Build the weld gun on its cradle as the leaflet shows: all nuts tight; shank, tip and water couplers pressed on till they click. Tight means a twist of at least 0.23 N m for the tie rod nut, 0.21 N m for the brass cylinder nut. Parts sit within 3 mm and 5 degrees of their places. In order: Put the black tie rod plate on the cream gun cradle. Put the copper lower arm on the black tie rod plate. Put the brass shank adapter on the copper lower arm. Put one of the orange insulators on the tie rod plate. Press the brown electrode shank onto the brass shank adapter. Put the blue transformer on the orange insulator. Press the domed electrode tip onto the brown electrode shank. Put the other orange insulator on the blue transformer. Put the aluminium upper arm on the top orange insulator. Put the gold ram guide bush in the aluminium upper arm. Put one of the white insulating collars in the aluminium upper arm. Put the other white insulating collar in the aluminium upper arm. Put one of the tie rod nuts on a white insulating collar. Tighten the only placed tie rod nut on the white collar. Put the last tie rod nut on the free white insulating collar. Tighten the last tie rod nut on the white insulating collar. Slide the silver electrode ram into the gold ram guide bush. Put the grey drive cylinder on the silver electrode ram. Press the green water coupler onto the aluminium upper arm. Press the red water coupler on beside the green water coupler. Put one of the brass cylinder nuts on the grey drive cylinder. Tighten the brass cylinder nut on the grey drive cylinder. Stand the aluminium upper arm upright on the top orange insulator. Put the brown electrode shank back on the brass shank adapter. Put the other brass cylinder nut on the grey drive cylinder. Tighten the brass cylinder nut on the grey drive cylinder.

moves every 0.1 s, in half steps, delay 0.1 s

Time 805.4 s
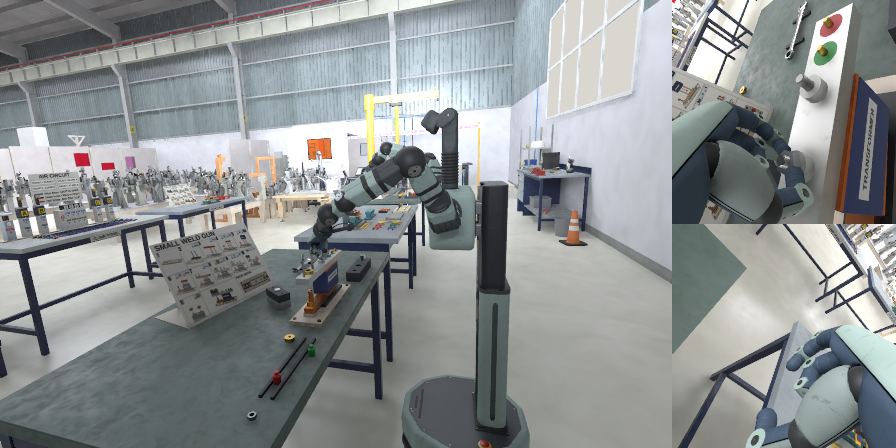C511 R533551727500600500413500549026t513513591i513566591m505537562r492534555e618513707 L482589543500600500543501410006t515473590i516448593m506463553r491464547e553507504

L505500496498604499500
L505500496498604499500
L503500495496602500500
L503500495496604500500
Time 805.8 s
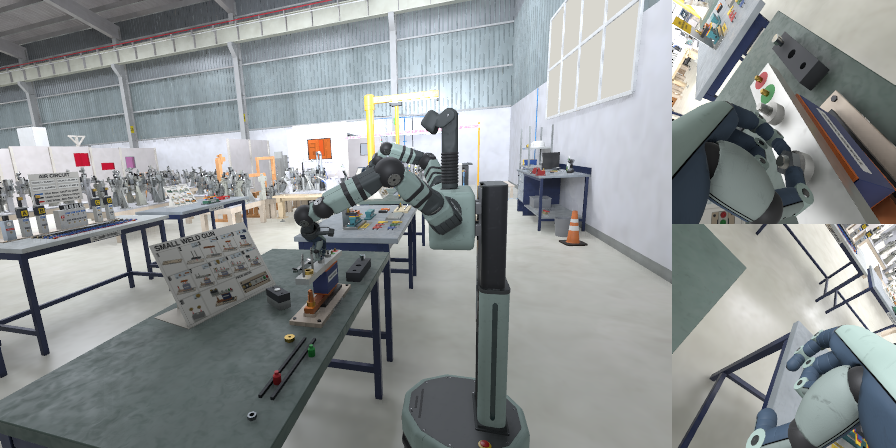C511 R533551728500600500413500549026t513513591i513566591m505537562r492534555e619513707 L482589544499600501467501406006t515473590i516448593m506463553r491464547e539514512

L503502495496604498500
L503502495496602498500e455532569
L503502495496602500500
L501502494497602501500
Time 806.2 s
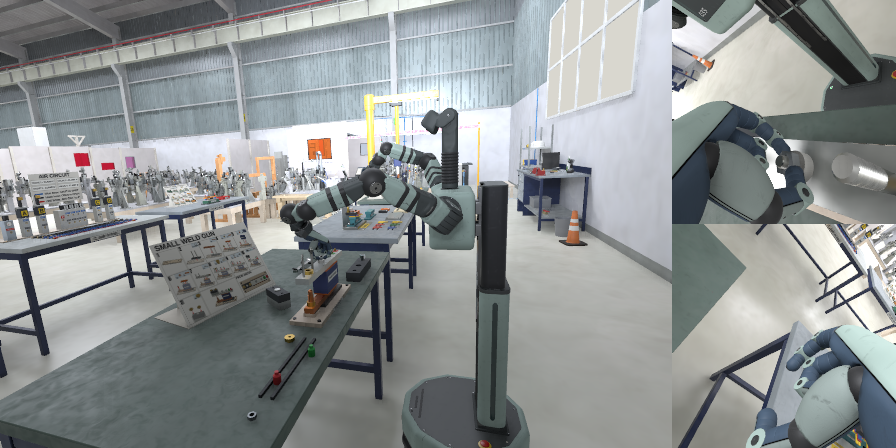C511 R533551728500600500413500549026t513513591i513566591m505537562r492534555e619513707 L483589544500600501410500456006t516473590i516447593m506463553r491464547e528521526

L500502496496604500500
L500502496496596500500
L500500500497560501500
Lt499489495m500500499r500499500
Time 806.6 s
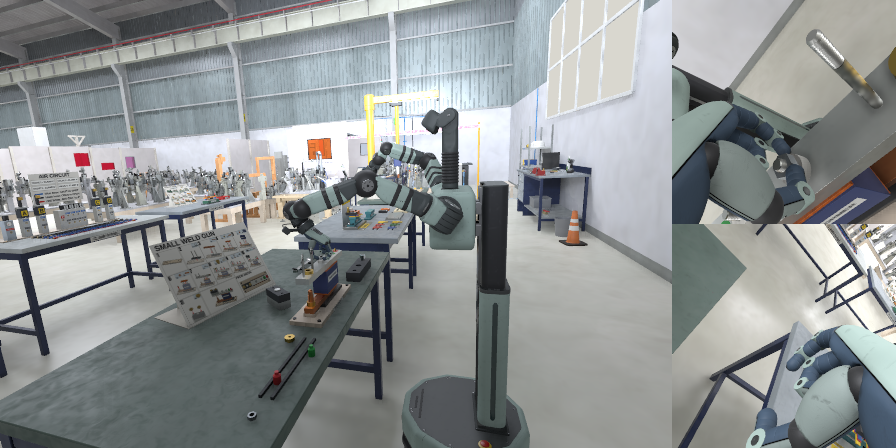C511 R533551727500600500413500549026t513513591i513566591m505537562r492534555e618513707 L483589543500600501404500529005t517473590i516448592m506463553r491464547e525523540

L501498507499504502500
Lt499491496i501512493
L504496513497500501500i501510495
hold
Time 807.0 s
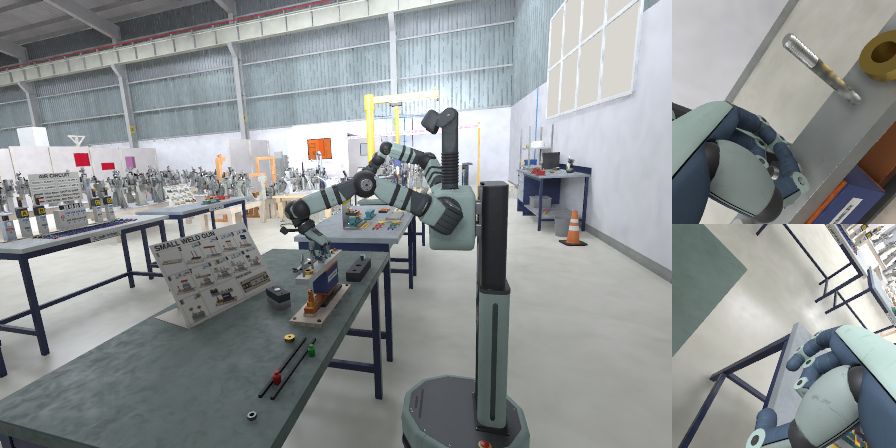C511 R533550726500600500413500549026t513513591i513566591m505537562r492534555e618513707 L482590542500600501408500539000t517465587i517456589m506463552r491464547e525523542

L503498506t498498499i500505497m500500502r500501502
L504498502t498507503i499495501m500500505r500502505
L504498502t497513503i498486502m500502507r500501505
Lt498514504i498485502m500501508r500502506
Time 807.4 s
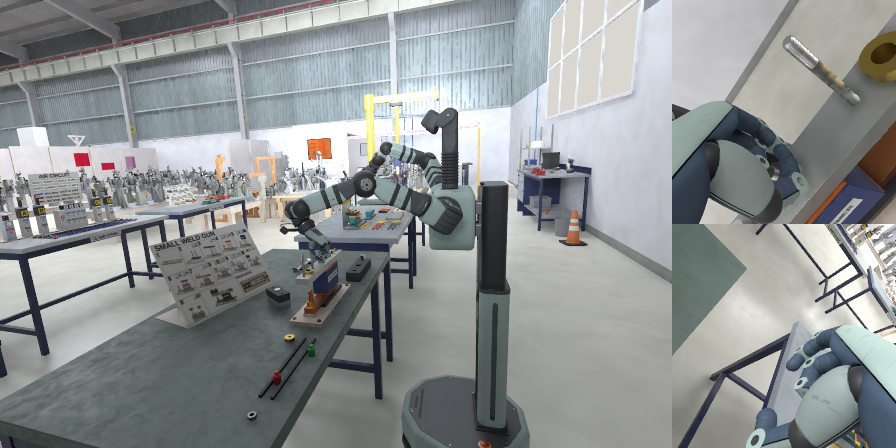C511 R533550727500600500413500549026t513513591i513566591m505537562r492534555e619513707 L482589541500600501408500539000t517466588i516456590m506463555r491465549e525523542

Lt497513502r500501504
L504500502t498509501
L503500504t499503499
L502500505t500498499
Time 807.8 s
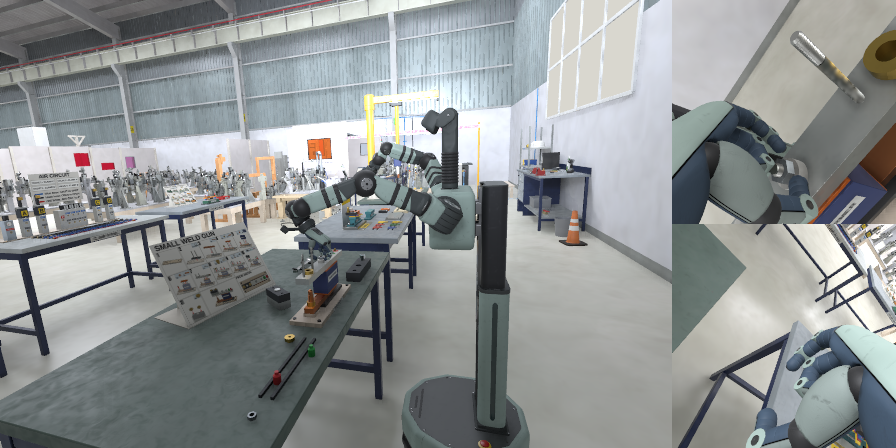C511 R533551728500600500413500549026t513513591i513566591m505537562r492534555e619513708 L483589542500600500408500539017t514482592i514442592m506464562r491466555e525523542

L502500505m499499500
L503500504
L504500502
L503500499500502500500
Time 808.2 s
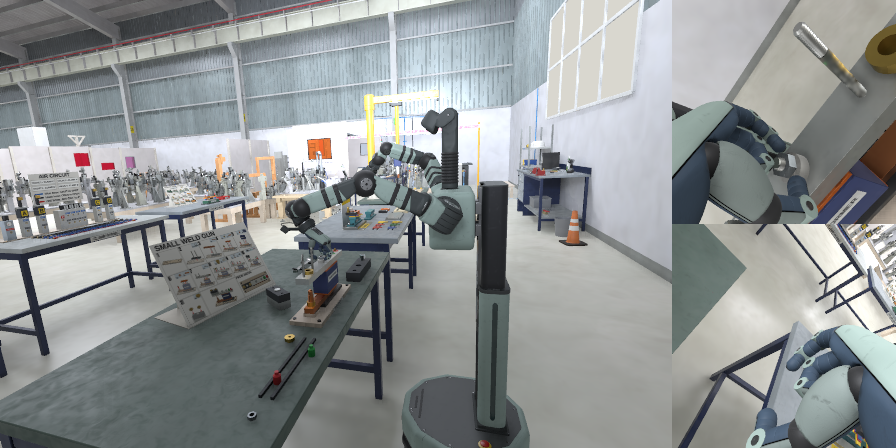C511 R533551728500600500413500549026t513513591i513566591m505537562r492534555e619513707 L483589544500600500408500539016t513480591i514441592m505463562r491466555e525523543

hold
L504498497500500500500
Li500501500
Lt500498499i500503499
L503500499t501500500i500501500
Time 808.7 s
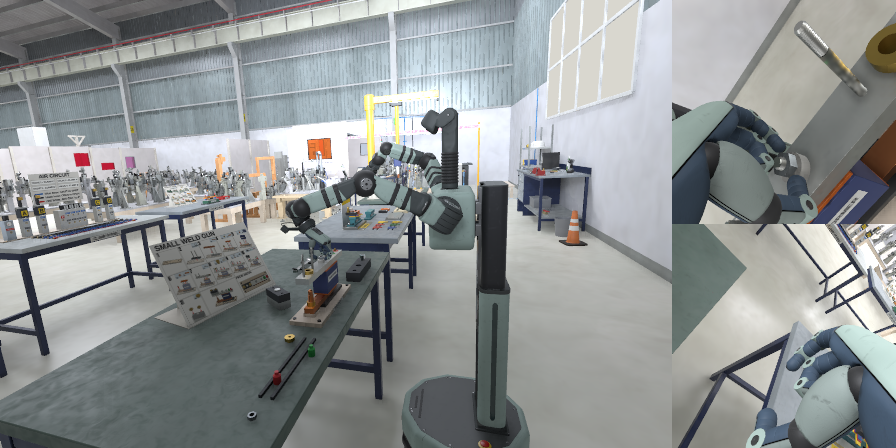C511 R533551727500600500413500549026t513513591i513566591m505537562r492534555e619513707 L483589544500600500408500539014t514479590i514442592m505463562r491466555e525523543

L503500499500498500500
Li500499500
hold
L501498498500490500500
L501500498502452501500
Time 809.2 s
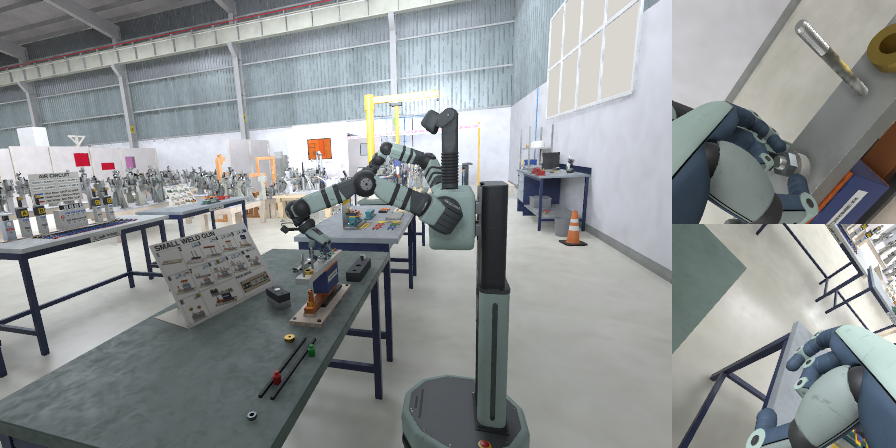C511 R533551727500600500413500549026t513513591i513566591m505537562r492534555e619513707 L483589544500600500408500538015t514480590i514442591m505463562r491466555e525523543

L502500496502412501500
L503498495502394501500
L502498496502390501500
L503498499502392501500
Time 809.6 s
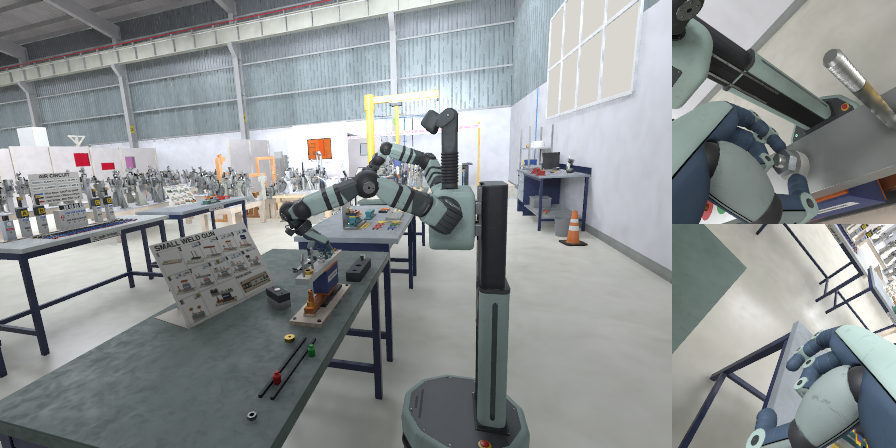C511 R533551728500600500413500549026t513513591i513566591m505537562r492534555e619513707 L482589544500600500401500483015t514480590i514442591m505463562r491466555e526522532

L503498499502390501500
L503498499503390499500
L502498496503392499500
L502498496502392501500
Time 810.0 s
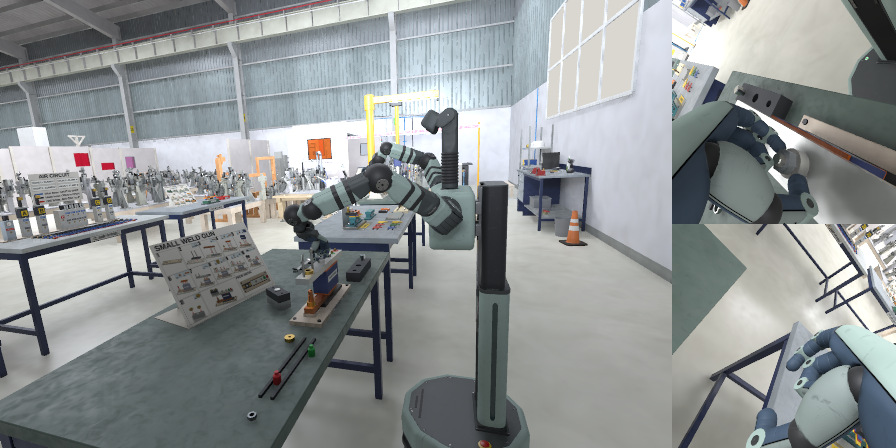C511 R533551727500600500413500549026t513513591i513566591m505537562r492534555e619513707 L482589543500600500446500416015t514480590i514442591m505463562r491466555e535517516

L501498498502390501500e571468445
L503498499502390501500
L503498499500392500500
L501496498500392500500
